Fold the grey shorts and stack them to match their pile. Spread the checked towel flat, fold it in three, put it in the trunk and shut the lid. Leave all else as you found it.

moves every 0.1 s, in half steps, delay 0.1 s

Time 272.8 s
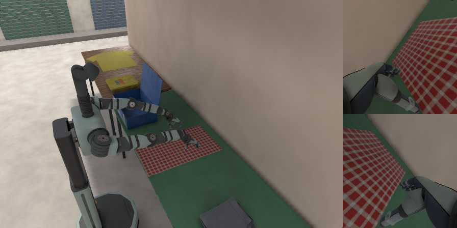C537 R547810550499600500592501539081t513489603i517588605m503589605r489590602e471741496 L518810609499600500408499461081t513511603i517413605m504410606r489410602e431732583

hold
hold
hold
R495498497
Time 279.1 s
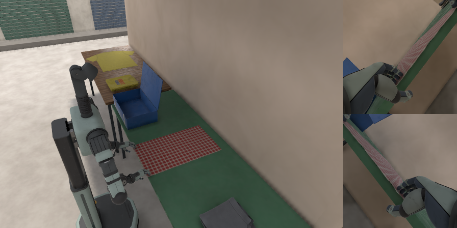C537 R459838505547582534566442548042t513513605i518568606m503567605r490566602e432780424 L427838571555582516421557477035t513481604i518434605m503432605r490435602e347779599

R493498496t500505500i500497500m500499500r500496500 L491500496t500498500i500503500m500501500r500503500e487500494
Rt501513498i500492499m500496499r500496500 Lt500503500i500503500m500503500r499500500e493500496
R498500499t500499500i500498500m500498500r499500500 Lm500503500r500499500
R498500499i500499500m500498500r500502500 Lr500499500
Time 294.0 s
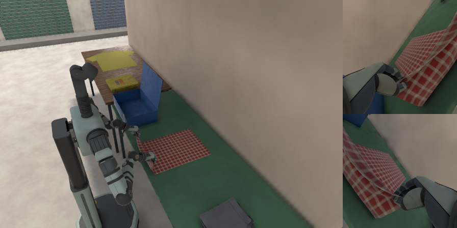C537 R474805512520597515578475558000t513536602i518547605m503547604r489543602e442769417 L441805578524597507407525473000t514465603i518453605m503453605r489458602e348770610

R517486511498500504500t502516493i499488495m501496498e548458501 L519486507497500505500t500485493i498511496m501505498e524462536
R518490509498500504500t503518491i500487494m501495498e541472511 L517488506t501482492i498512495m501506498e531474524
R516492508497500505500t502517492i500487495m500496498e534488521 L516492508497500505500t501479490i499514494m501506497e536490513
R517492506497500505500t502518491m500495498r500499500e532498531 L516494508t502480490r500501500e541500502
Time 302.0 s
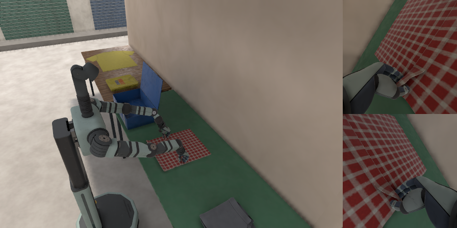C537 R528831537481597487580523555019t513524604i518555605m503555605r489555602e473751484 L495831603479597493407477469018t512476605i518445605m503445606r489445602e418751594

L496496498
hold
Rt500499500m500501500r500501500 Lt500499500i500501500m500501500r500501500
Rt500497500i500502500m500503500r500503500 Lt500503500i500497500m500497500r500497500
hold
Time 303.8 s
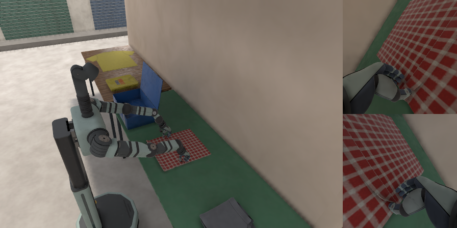C537 R531831539485598491582517554030t512518604i518561605m503561605r489561603e472751485 L499831605483598494407482468030t513482605i518439606m503439606r489439602e420751593

R520494510507504490500i500502500 L519496511504496487500t500501500i500499500m500499500r500499500
R520490510508504488500t500497500i500503500m500502500r500503500 L520488510504496487500t500504500i500497500m500497500r500497500
R520482510508504488500 L518484509504496487500t500501500i500499500m500500499r500499500
R517478506506504487500t500497500i500502500m500503500r500503500 L519478507506496487500t500504500i500497500m500497500r500497500
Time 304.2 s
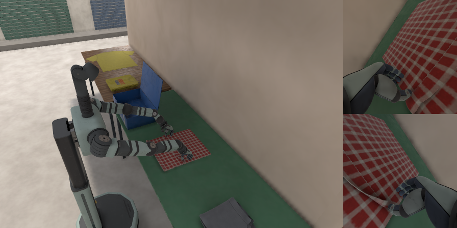C537 R537829541493600496585508552036t512515604i518564605m503563605r489564603e472751487 L505829608493600497407492464034t513484605i518437606m503437605r489437602e420751592

R514474507506504487500e503508486 L514474507506496487500t500501500i500499500m500499500r500499500
R509472504505504489500i500502500 L508472506505498489500t500503500i500497500m500497500r500497500
R505472503505502494500t501499500m501501500r500501500 L503472504502498492500t500501500i500499500m500499500r500499500
R504468502504500495500t501498500i500502500m501502500r500501500 L502470501503498495500t500502500i500498500m500497500r500498500e494500508
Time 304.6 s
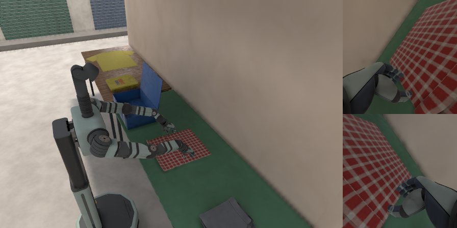C537 R541824543500600500586500551040t512513604i518566605m503566605r489566603e473752482 L508824610500600500407500462039t512486605i518435606m503435605r489434602e418751596

R502468501502500496500m500502500r500502500 L502468501502500496500t500501500i500499500m500499500r500499500e496498507
R501468498 L500470500t500502500i500498500m500498500r500498500
R498470499501500498500i500501500 L500468500501500498500t500501500i500499500r500499500
R498474499 L498472499501500498500t500502500i500499500r500499500
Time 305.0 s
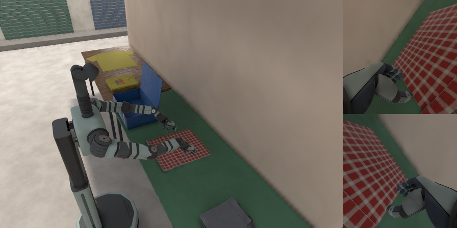C537 R541819544502600501586498550043t513512604i518567605m503567605r489568603e474751479 L509819610502600501407502462042t512488605i518433606m503433605r489433602e416751598

R496480498501500498500 L496480500501500498500
L496488498
R496494498
hold
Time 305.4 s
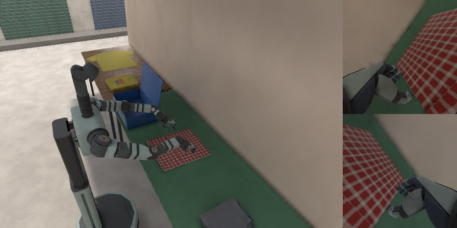C537 R542815544503600502586497550043t513512604i518567605m503567605r489568603e475750477 L509815610503600502407503462044t512489605i518433606m503433605r489432602e415750600

hold
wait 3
R498498499
hold
hold
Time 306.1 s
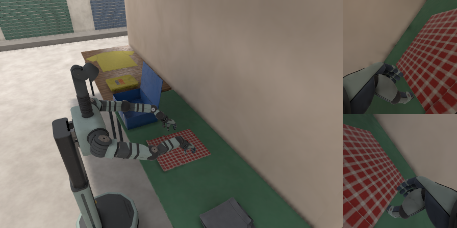C537 R542816544503600502586497550043t513512604i518567605m503567605r489568603e475750478 L509815610503600502407503462044t512489605i518433606m503433605r489432602e415750600

hold
R484498492503500495500t500499500 L486500493501500494500i500499500r500499500
R471500486506500492500i500501500m500501500r501501500 L471502490503500490500t500501500m500499500
R456506476509498487500 L453506486505500485500
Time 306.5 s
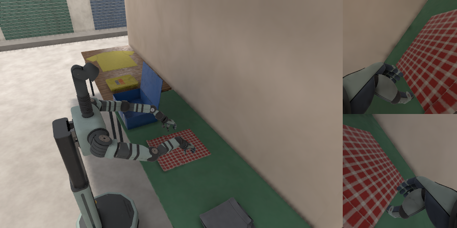C537 R540816543505600503586494550043t513511604i518567605m503567605r489568603e475750475 L508816610505600502408506462044t512489605i518433606m503433605r489432602e414751601

R448508475511498481500t500498500i500501500m500502500r500502500e485540417 L445508480508502479500i500499500m500498500r500499500e424536541
R446518474512498479500i500501500m500501500 L445516480509502478500
R455520478512498479500i500501500m500501500 L452520483509502478500t500501500i500498500r500498500
R468524484512498479500i500501500 L466526488509502478500
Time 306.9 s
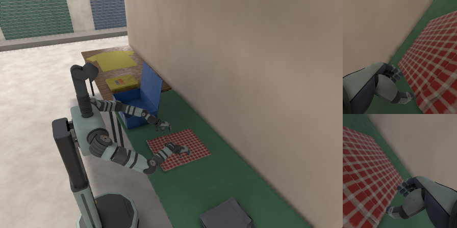C537 R531818538518598511584479550046t513510604i518568605m503569605r489570603e473758458 L498818607520598508409521464046t512490605i518432606m503431605r489431602e398757610

R478530489514500480500i500501500m500501500r500501500 L478530491509502478500t500502500m501499500
R487534494513500482500t500499500i500501500 L489534495508502479500
R493536496510500485500i500501500m500501500 L494536499506500483500i500499500m500499500r500499500
R496532498508500488500i500501500 L496532498504500487500m500499500
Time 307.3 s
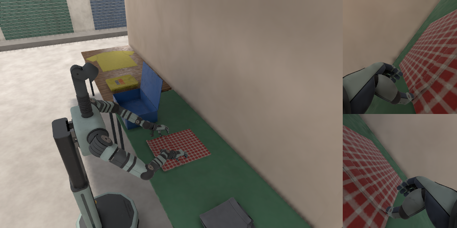C537 R527826537532593520579462548048t513509604i518570605m503570605r489570602e469763452 L494826606535593514414538467049t512492605i518430606m504430605r489430602e391763611

R498524499506500492500 L496526498503500490500
R498512499503500495500
L498502499501500498500
hold
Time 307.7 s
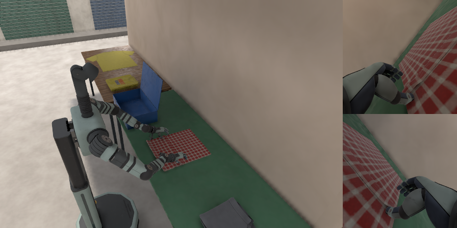C537 R527829537536591522578458547049t513509604i518570605m503570605r489570602e467765454 L494829606539591515415542467050t512492605i518430606m504430605r489429602e391765609

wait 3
R500498500
L500498500
R500498500
Re495506502
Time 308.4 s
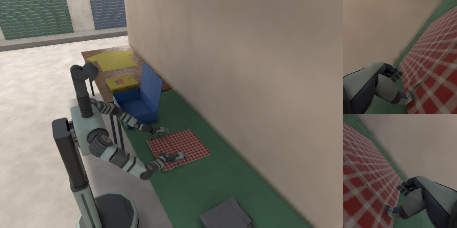C537 R527829537536591522578458547049t513509604i518570605m503570605r489570602e467765454 L494829606539591515415542467050t512492605i518430606m504430605r489429602e392765609

hold
hold
L499498497t501500500
L502500496
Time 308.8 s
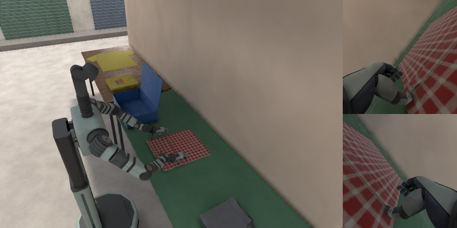C537 R528829537536591522578458547049t513509604i518570605m503570605r489570602e467766454 L494829606539591515415542467050t512492605i518430606m504430605r489429602e392765609

R501500498 L504500497
L504498497
R501500498 L504498497e504508491
R502500501 L504498495
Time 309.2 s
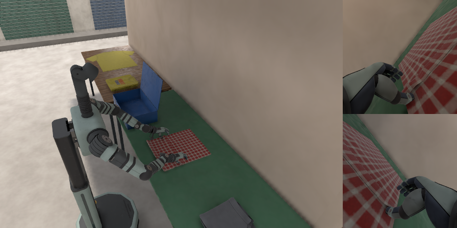C537 R528830537536591522578458547049t513509604i518570605m503570605r489570602e467766454 L495829605539591515415542467050t513492605i518430606m504430605r489429602e392765608

R502500501 L504500497
R502500501 L504498497
R504500502 L504498500
R505498503t500499501 L505498503
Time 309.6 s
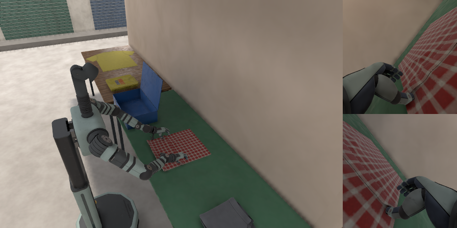C537 R529830537536591522578458547049t513509604i518570605m503570605r489570602e467766455 L497829605539591515415542467050t513492605i518430606m504430605r489429602e393766607

R505498503 L505498503t500501500
R504498502 L504498502
R504498502 L504496502
R504496502 L504494502
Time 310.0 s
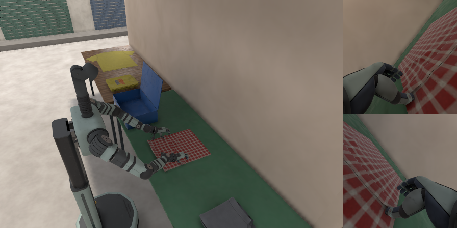C537 R530830538536591522578458547050t513507605i518570605m503570605r489570602e467766456 L498829605539591515415542467050t513492605i518430606m504430605r489429602e394765607

R504494502 L504492502
R504492502 L504492502
R504492502 L504492502t500499500
R502494501 L504492502
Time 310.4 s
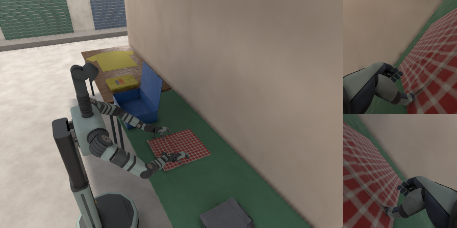C537 R531829538536591522578458547050t513508605i518570605m503570605r489570602e468765456 L499828606539591515415542467050t513493605i518430606m504430605r489429602e395765607

R502494501 L502494501
R504492502 L502494501
R504492502 L504494502
R504494502 L504494502
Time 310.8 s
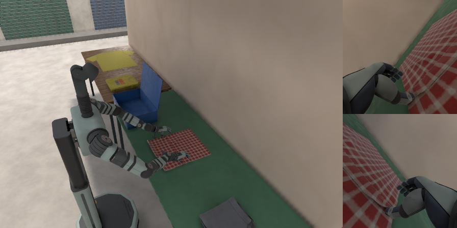C537 R532828539536591522578458547050t513508605i518570605m503570605r489570602e468765457 L500827606539591515415542467050t513492605i518430606m504430605r489429602e396764607

R504494500 L504496502
R504494500 L504494502
R502496501 L502494501
R501496503 L502494501
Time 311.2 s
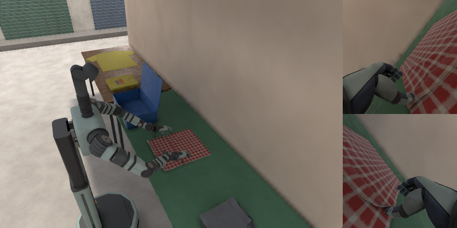C537 R533827539536591522578458547050t513508605i518570605m503570605r489570602e468764457 L501826607539591515415542467050t513492605i518430606m504430605r489429602e396764607

R502496501
R500496500 L500496500
L500498500
hold
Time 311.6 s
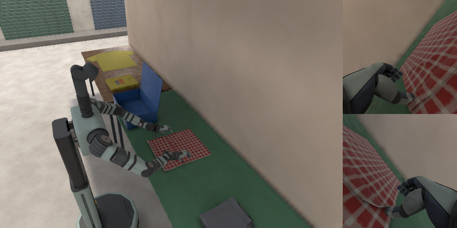C537 R534827540536591522578458547050t513508605i518570605m503570605r489570602e469764458 L502826607539591515415542467050t513492605i518430606m504430605r489429602e397764607

hold
R498498499
R500498500
R502498501 L497496496
R505496503 L496496494500502500500
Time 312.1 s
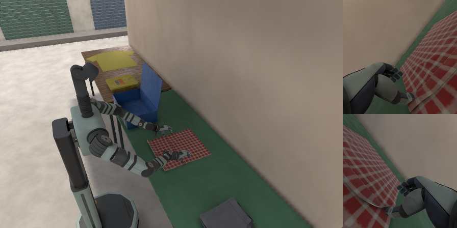C537 R534827540536591522578458547050t513508605i518570605m503570605r489570602e469764458 L502826607539591515415542467050t513492605i518430606m504430605r489429602e397764607

R506496505 L496494489500504500500
R510496507 L495494487500506500500
R510496507 L495494482500508500500
R511496505 L495494482501508498500
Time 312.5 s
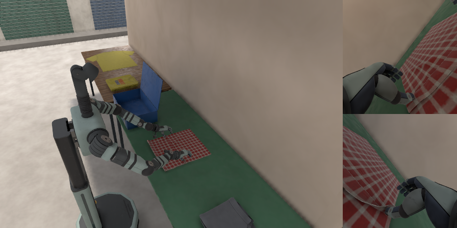C537 R537826541536591522578458547050t513508605i518570605m503570605r489570602e469763461 L501825605540591513414542471050t513492605i518430606m504430605r489429602e396763608

R510498507499500502500 L497494479501506498500
R511500505 L497494479500506500500
R509500504498500504500 L498496477500506500500
R507502504 L498496477500506500500
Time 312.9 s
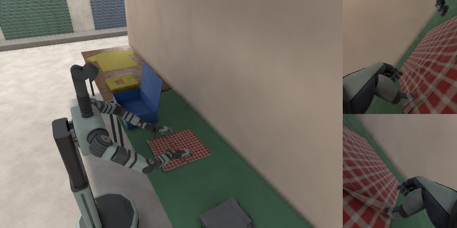C537 R539827543534592521578460547050t513508605i518570605m503570605r489570602e469763464 L501824600541591512413542475050t513492605i518430606m504430605r489429602e396763608

R506500505499500502500 L499498475500506500500e502506492
R505502503498500504500 L500496478500506500500e504508493
R507500504 L501498476500506500500
R507502504498500504500 L502496477500506500500
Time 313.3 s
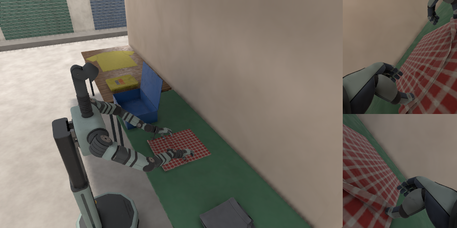C537 R541827544533592520579462548050t513508605i518570605m503570605r489570602e470762466 L502824596541591510412542478050t513492605i518430606m504430605r489429602e396763607

R506504505 L501498476500506500500
R505504503496500503500 L500498478
R504506502496500503500 L501498480500504500500
R504504500 L502498483500506500500
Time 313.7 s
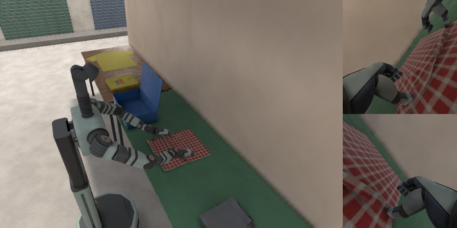C537 R543829545530594518580465548050t513508605i518570605m503570605r489570602e470762471 L502824591541591509411542482050t513492605i518430606m504430605r489429602e397764606

R502504501499500502500 L501498485
R500502500499500502500 L499498488500502500500
L499498493
hold
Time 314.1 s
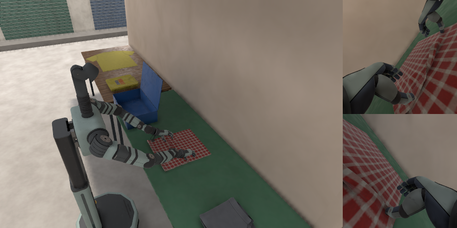C537 R543830545529594518580466549050t513508605i518570605m503570605r489570602e469762473 L503824588541591508411542484050t513492605i518430606m504430605r489429602e398764606

hold
R498498499
hold
hold
hold
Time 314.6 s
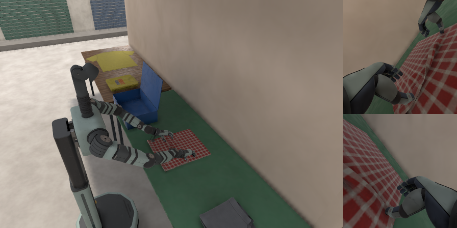C537 R543830545529594518580466549050t513508605i518570605m503570605r489570602e469762473 L503824588541591508411542484050t513492605i518430606m504430605r489429602e398764606

hold
L498498495500502500500
L501498489
L503498481500504500500
L503500479500504500500
L503500475500506500500
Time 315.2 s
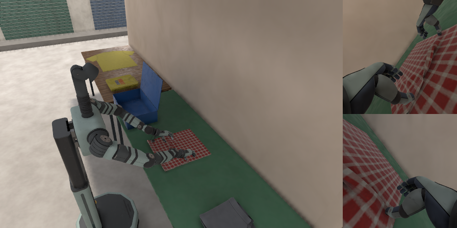C537 R543830545529594518580466549050t513508605i518570605m503570605r489570602e469762473 L503824586541591507410542486050t513492605i518430606m504430605r489429602e399764605

L506500474
L506500474501506498500e511508483
L508500475501506498500e509508482
L508502475500506500500
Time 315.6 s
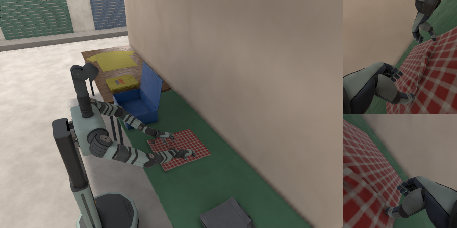C537 R543830545529594518580466549050t513508605i518570605m503570605r489570602e469761473 L505825580542591505410542490050t513492605i518430606m504430605r489429602e401765602

L509502478500506500500
L509502478500506500500
L509502478500506500500
L511502478
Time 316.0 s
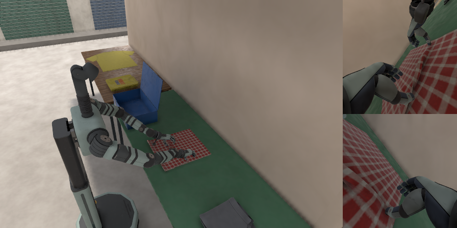C537 R543830545529594518580466549050t513508605i518570605m503570605r489570602e469761473 L508825575542591503410542494050t513492605i518430606m504430605r489429602e403765600

L513502478500504500500
L512502479500506500500
L514502480
L516506481500502500500
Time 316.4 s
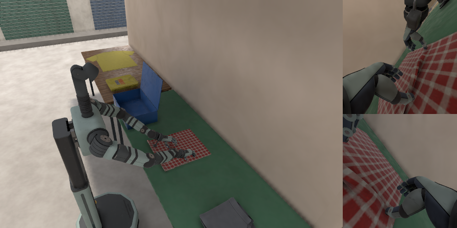C537 R543830545529594518580466549050t513508605i518570605m503570605r489570602e469761473 L511826571542591502409542497050t513492605i518430606m504430605r489429602e407765596

L517506479500502500500
L514506480500502500500
L512504484
L513502491
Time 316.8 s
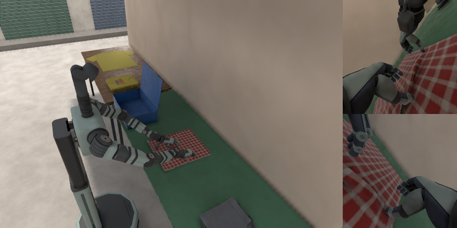C537 R543830545529594518580466549050t513508605i518570605m503570605r489570602e469761473 L514828567542591501409542498050t513492605i518430606m504430605r489429602e411765591

L516498499
L518496509
L521496512
L523498518
